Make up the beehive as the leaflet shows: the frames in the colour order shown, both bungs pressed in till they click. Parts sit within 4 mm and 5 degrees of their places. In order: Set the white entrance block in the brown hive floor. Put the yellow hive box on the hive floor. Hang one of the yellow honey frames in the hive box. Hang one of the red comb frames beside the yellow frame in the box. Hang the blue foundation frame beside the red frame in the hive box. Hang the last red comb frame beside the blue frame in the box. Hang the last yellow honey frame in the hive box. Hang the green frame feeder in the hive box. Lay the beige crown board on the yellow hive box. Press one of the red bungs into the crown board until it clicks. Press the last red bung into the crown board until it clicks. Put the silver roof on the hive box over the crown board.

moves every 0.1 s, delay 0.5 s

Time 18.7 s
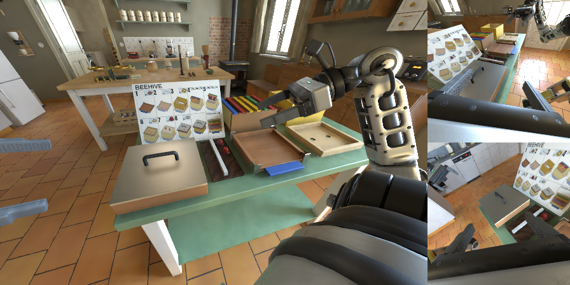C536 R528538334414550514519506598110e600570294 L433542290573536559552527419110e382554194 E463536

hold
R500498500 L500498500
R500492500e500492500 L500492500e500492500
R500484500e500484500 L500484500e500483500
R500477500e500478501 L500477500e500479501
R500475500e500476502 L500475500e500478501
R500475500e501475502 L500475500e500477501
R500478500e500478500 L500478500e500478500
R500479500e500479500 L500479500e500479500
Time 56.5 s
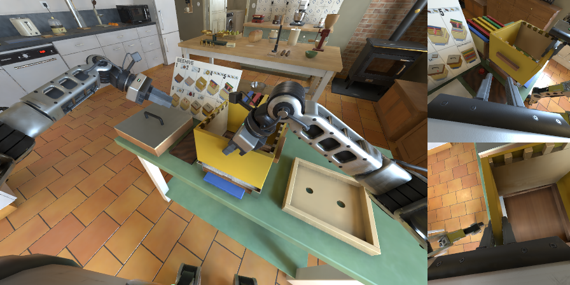C546 R509583322457587522550504586015e590566278 L461569368583555507508500400030e396548295 E509546

R502499501
R503501502502499499500
R504504502502498499500
R503506501
R500504500
R499500501
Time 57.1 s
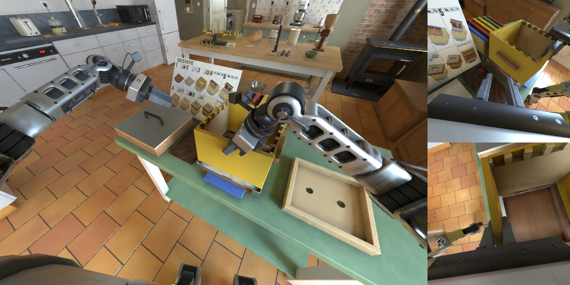C546 R510583322457588522550503586015e590566278 L461569368583555507508500400030e396548295 E509546

R499498502503501499500
R499498502503501500500
R499500501504500500500
R500501500
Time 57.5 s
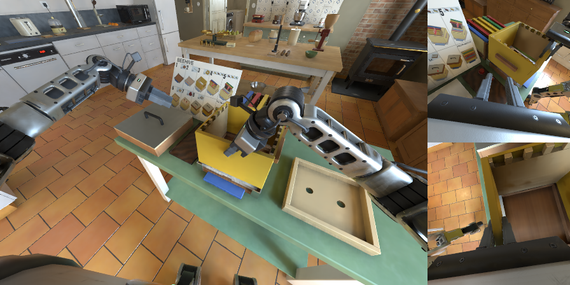C546 R510586323456587521549504587015e591567277 L461569368583555507508500400030e396548295 E509546

R502500500
R505499501
R506499501
R504500500504500497500
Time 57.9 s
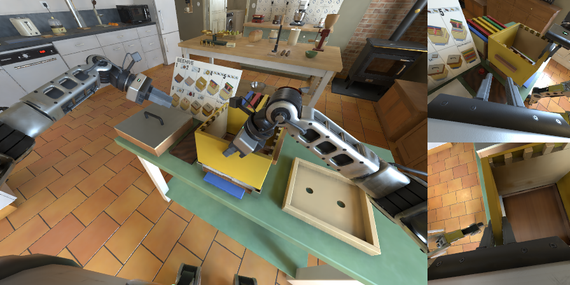C546 R510587323455587521549504587015e590567277 L461569368583555507508500400030e396548295 E509546

R501501499
R500502500505500496500
R499501500
R498499502
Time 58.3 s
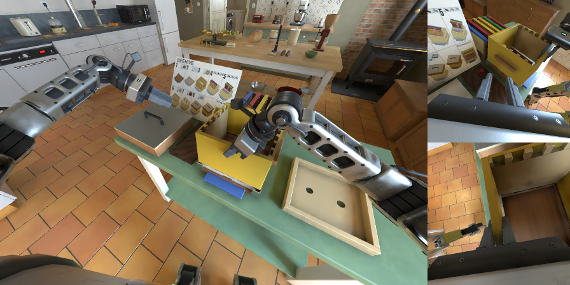C546 R511588324455587522549504587015e591568276 L461569368583555507508500400030e396548295 E509546

R498499502504500498500
R499501500505500498500
R502503498505500499500
R503502497505500500500
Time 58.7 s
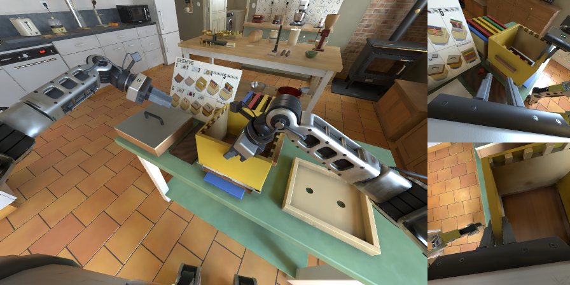C546 R510590323456587523549501587015e592568275 L461569368583555507508500400030e396548295 E509546

R503500497504500500500
hold
R501498500
hold
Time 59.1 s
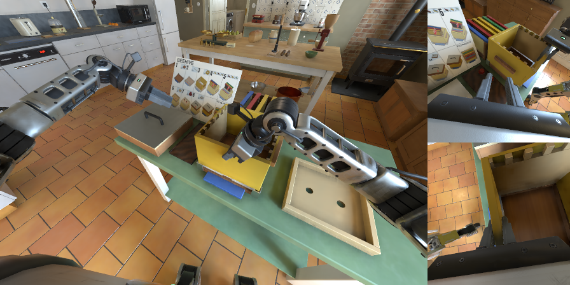C546 R510591323457587525549499587015e591569275 L461569368583555507508500400030e396548295 E509546

hold
R500500500500500500517
hold
hold
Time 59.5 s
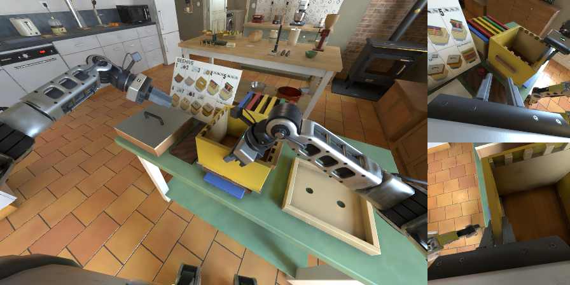C546 R510592322455586526549499587015e593570273 L461569368583555507508500400030e396548295 E509546

hold
R501495500
R501483500
R500470500e496490511
R500459500
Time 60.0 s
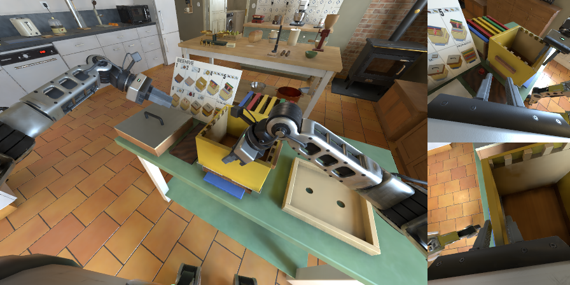C546 R510592322455585526549500587032e593570273 L461569368583555507508500400030e396548295 E509546

R505453500500499502500
R512454501502497506500
R522460502504494509500
R533467502505492512500
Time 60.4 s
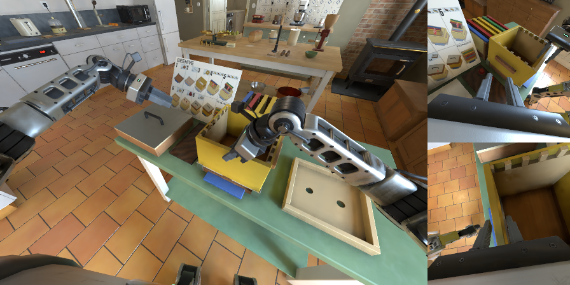C546 R510588322455585526549499587032e593569274 L461569368583555507508500400030e396548295 E509546

R538475502505492514500
R538483503505493513500
R531488504504494510500
R522492504503495507500
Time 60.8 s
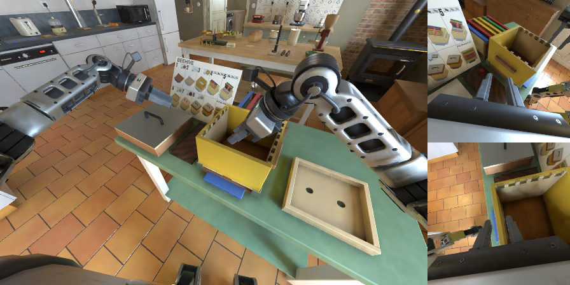C546 R514567323450582527546500589032e594561279 L461569368583555507508500400030e396548295 E509546

R512496503501497505500
R505499501
R501500500500500500500
hold
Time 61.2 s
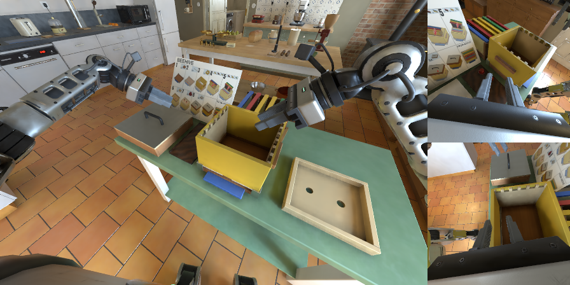C546 R530557324432569526536500593032e606561268 L461569368583555507508500400030e396548295 E509546

hold
B500500497
B500500486
B500500470
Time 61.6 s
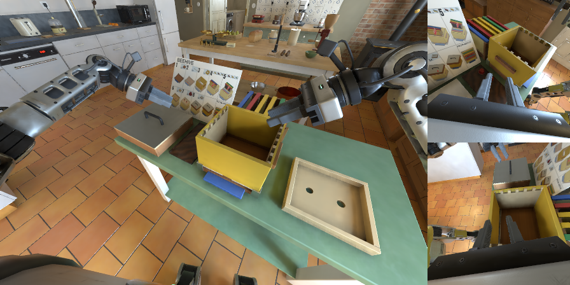C546 R535555325427564525532500595032e608562264 L461569368583555507508500400030e396548295 E509546

L502500500 B500500455
R502500500 B500500444
R501500499500501500500 B500500435
L501500500 B500500430
R501500500 B500500430
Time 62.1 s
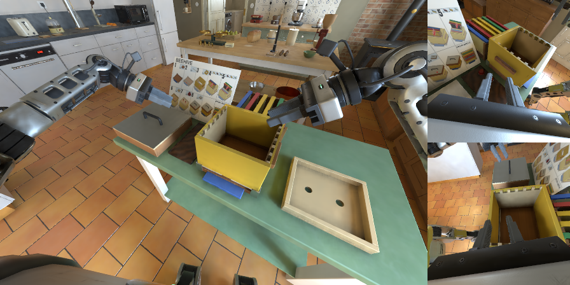C546 R535555325428564525532500595032e609562264 L461569368583555507508500400030e397548295 E509546

B500500434
B500500441
R499500500 B500500451
B500500463
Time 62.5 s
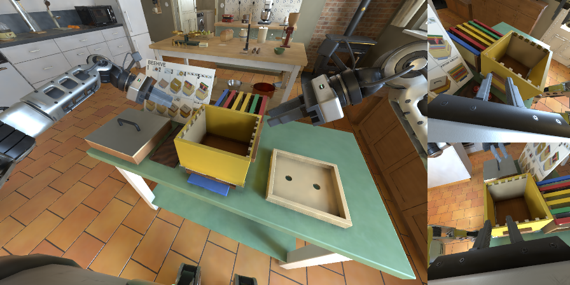C546 R535555324428564525533500594032e609562263 L461569368583555507508500400030e397548295 E509546

L498500500 B500500479
R498500500
R498500500500499500500 L498500500
hold
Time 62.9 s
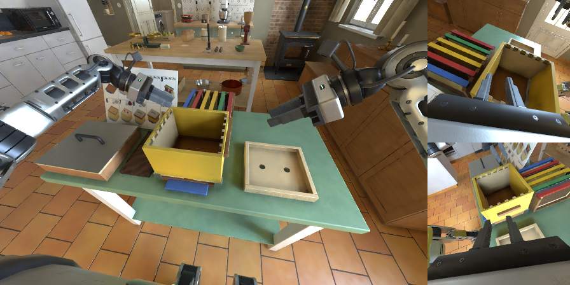C546 R535555324428564525533500594032e609562263 L461569368583555507508500400030e397548295 E509546

hold
hold
hold
L504502508500494500500
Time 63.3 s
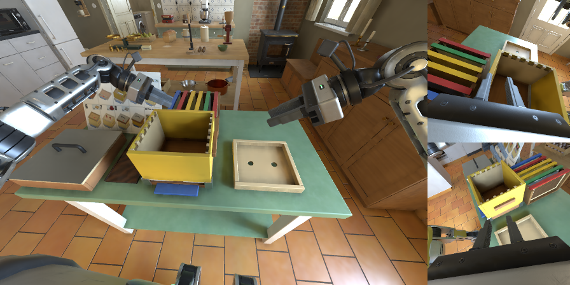C546 R535555325428564525533500594032e608562263 L461569368583555507508500400030e396548295 E509546

L508504517499488501500
L510506522498484501500
L511506524499482501500
L511507523499481501500
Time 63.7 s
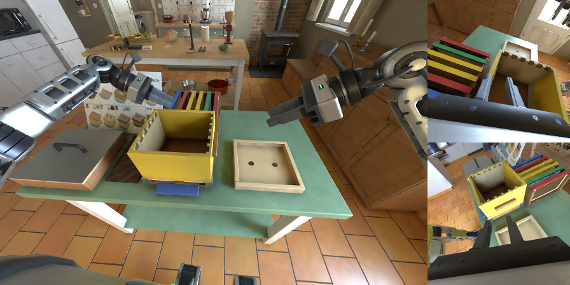C546 R535555325428564525532500595032e609562264 L461569368583555507508500400030e396548295 E509546

L511507523499481501503
L511507523499481501500
L511507523499482502500
L510507523499481502500
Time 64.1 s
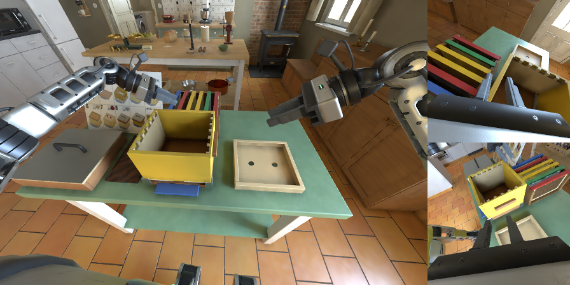C546 R535555325428564525532500595032e609562264 L464571375580556521527498404030e397548296 E509546

L510508522499481501500
L510508521498481501500
L510508521498481501500
L509506522499481501500
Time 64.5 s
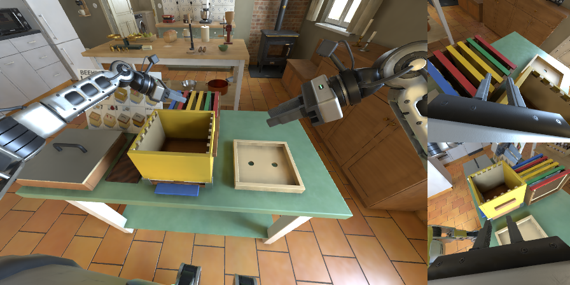C546 R535555325428564525533500595032e609562264 L469574385570558542553497415033e399549297 E509546

L508507522499481502500
L508507521499481502500
L508508520499480501500
L508508520499480501500
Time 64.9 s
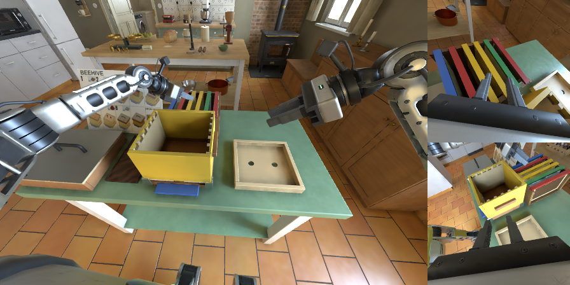C546 R535555325428564525533500595032e609562264 L474577395555561558574497433033e404547301 E509546

L508508519498481502500
L506510518498481502500
L505511516499482501500
L503513510499487501500
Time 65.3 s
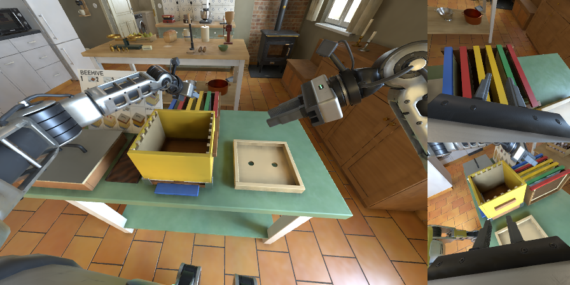C546 R535555325428564525533500595032e609562264 L478580405535563570590498457033e414546307 E509546

L500513503499493501500
L498509500
L499504500
hold
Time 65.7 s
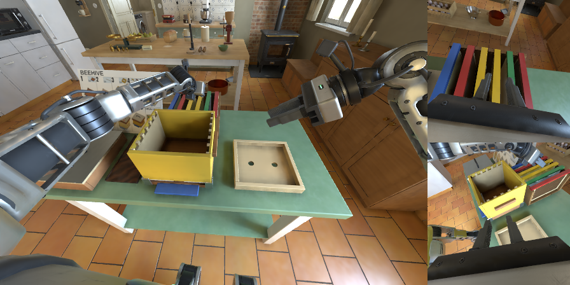C546 R535555325428564525533500595032e609562264 L481584413513565575599499484033e430546312 E509546

hold
L500504500
L500508500501499500500
L500510499
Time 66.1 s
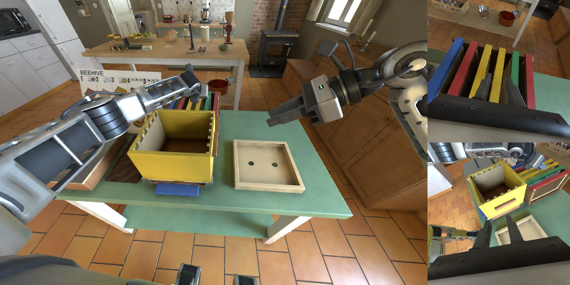C546 R535555325428564525533500595032e609562264 L481588414505566575600500493033e438547313 E509546

L500510499
L500507500
hold
hold
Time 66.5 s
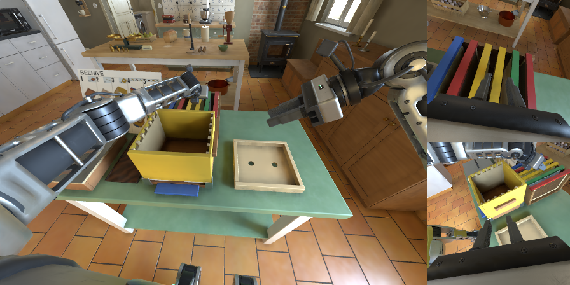C546 R535555325428564525532500595032e609562264 L481590415505565575600500493033e438548313 E509546

L500500500500500500467
hold
hold
hold
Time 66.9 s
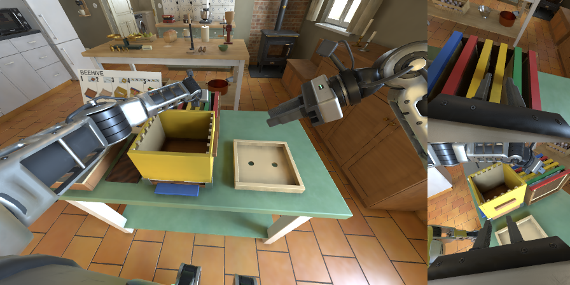C546 R535555325428564525533500595032e609562264 L481593414505565576600500494033e439550313 E509546

hold
hold
L500498500
L500488500
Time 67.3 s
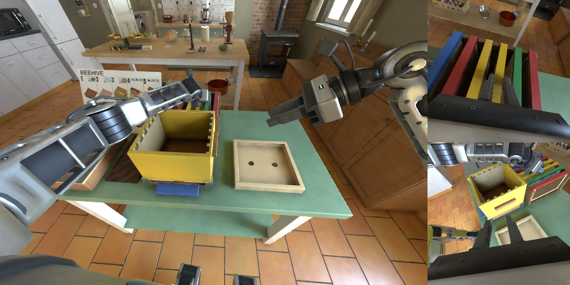C546 R535555325428564525533500595032e609562264 L481593414505565576600500494020e439550313 E509546

L500475500
L500459500
L500450500
L501446500
L500446500
L500448499501502500500
L500451497500505500500
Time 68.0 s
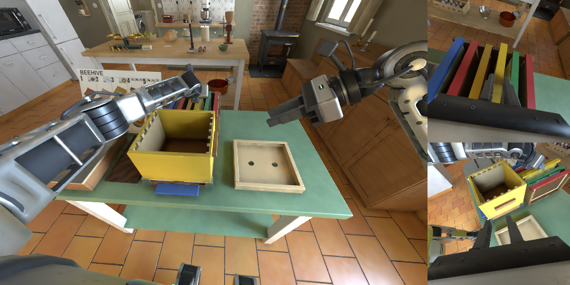C546 R535555324428564525532500595032e609562263 L481587414505565575600500494020e438547313 E509546

L499458491500511500500
L498465484501516500500
L496473476501517500500
L496478469501518500500
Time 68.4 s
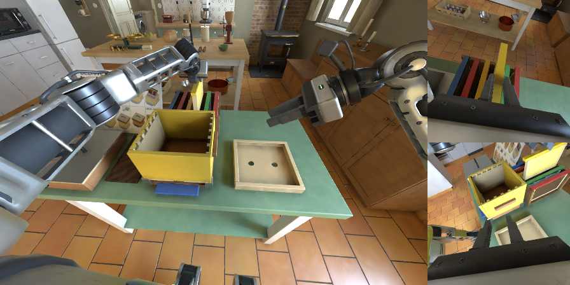C546 R535555325427564525532500595032e609562263 L481564414505565576600500494020e436538315 E509546

L496484465501518500500
L495489463500518499500
L495493462500518500500
L495494461500518500500
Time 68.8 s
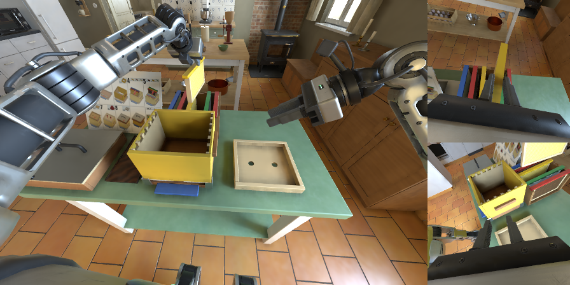C546 R535555324427564525532500595032e609562263 L481547409519565573597500476020e430531314 E509546

L495495460500519500500e470502482
L495497460500519500500
L495498460500518499500
L495499459500518499500
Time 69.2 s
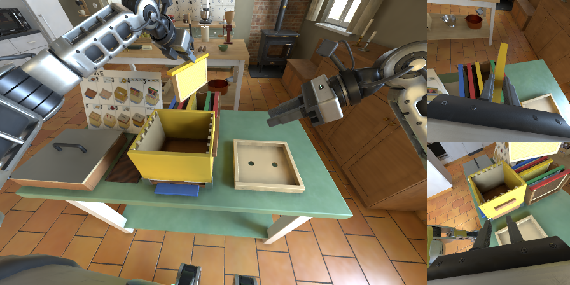C546 R535555325427564525532500595032e609562263 L478541394538565566587500450020e414531309 E509546

L494500459500518500500
L494501459500518500500
L495501459500518500500
L495501459500518499500
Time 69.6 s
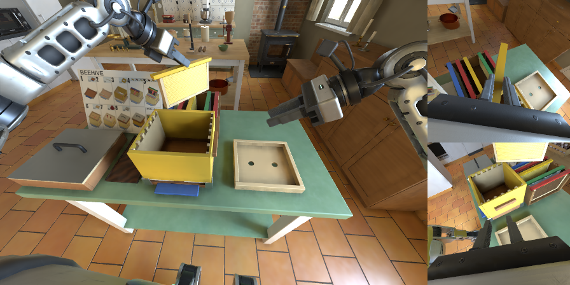C546 R535555325427564525532500595032e609562263 L476539376554565553570500428020e401533302 E509546

L494503459500518499500
L493504459500518500500
L494505459500518500500
L494506459499518500500
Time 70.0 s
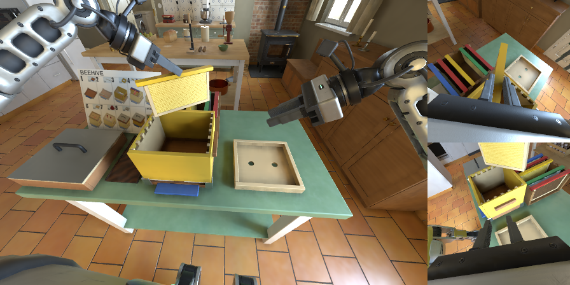C546 R535555325427564525532500595032e609562263 L474539359567565537548500412020e392535294 E509546

L494508461499518500500
L494510466500516500500
L496512478500511500500
L498512489499506500500
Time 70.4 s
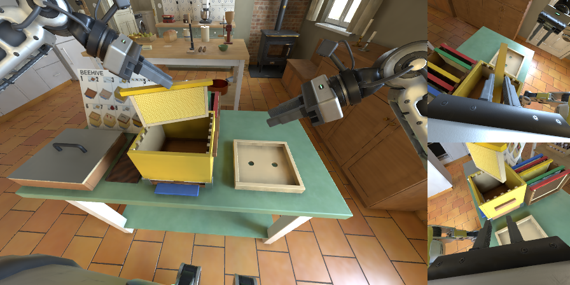C546 R535555325427564525532500595032e609562263 L471540343574565520525501403020e385536286 E509546

L500508496
hold
L500499500500500499500
hold
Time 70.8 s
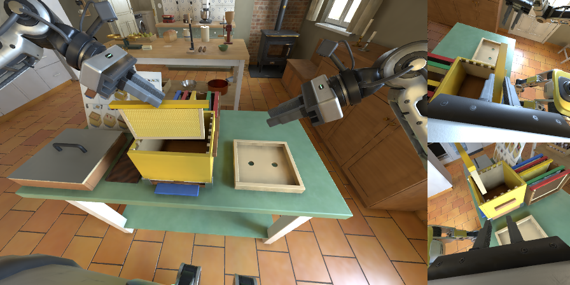C546 R535555325427564525532500595032e609562264 L468544325576565499497501400020e381537279 E509546

hold
L499509500501500501500
L498521500502500502500
L498534500505500501500
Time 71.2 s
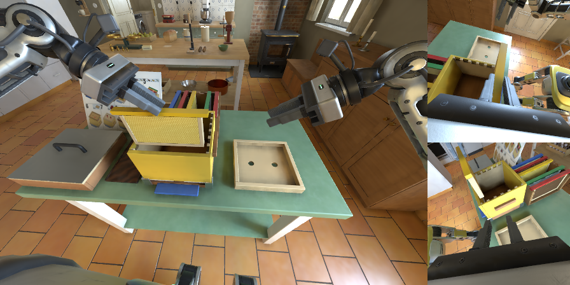C546 R535555325428564525532500595032e609562264 L468547323576565495494500400020e380538277 E509546

L499542499508500501500
L499544498509500501500
L499539499508500501500
L499528500
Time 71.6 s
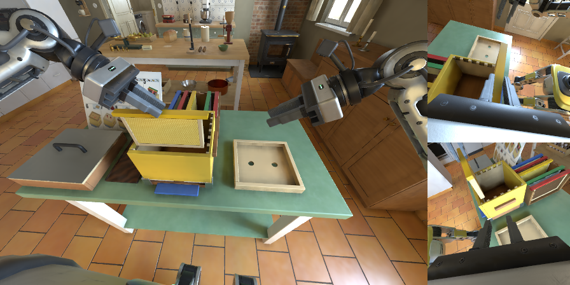C546 R535555325428564525533500595032e609562264 L468549324576565496494501400020e380538277 E509546

L499518500501500501500
L499512500
L500509499e500498500
L501505500
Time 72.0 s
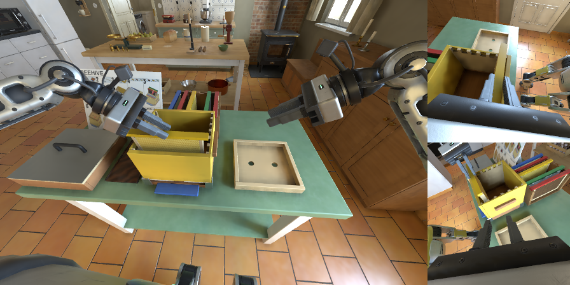C546 R535555325428564525532500595032e609562264 L468568323575566504494513401020e377539270 E509546

L502501500
L502501500500500499500
L501502500500500498500
L500501500500500498500
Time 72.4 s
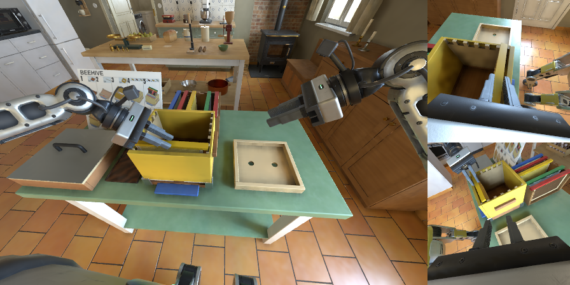C546 R535555325428564525532500595032e609562264 L468577323574567505494515401020e376540269 E509546

L499500499
L499500498501500499500
L499499497
L499499498498500500500
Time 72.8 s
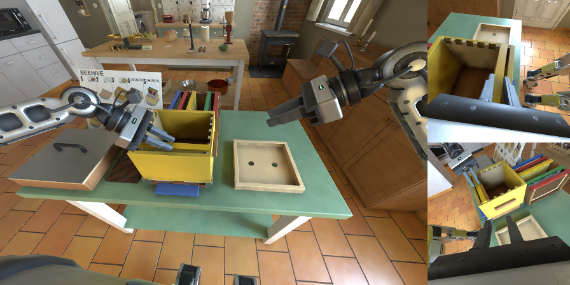C546 R535555325428564525532500595032e609562263 L468578323575566505494515401020e377540269 E509546

L500500499495500500500
L500501500493500500500
L500501501491500500500
L500500501492500500500
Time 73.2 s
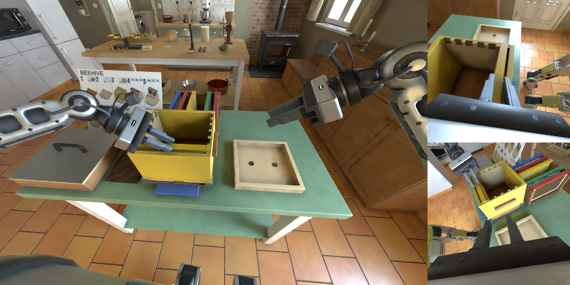C546 R535555325428564525532500595032e609562263 L468579323576565506494516401020e376540268 E509546

L500500501494500500500
hold
L500499501499500500500
hold
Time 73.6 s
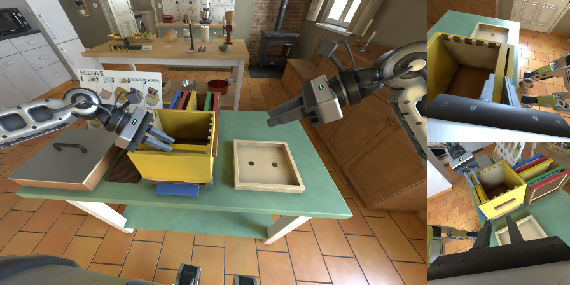C546 R535555325428564525533500595032e609562263 L468579323576565501494508400020e377541270 E509546

hold
L500500500500500500510
L500500499500500500504
hold
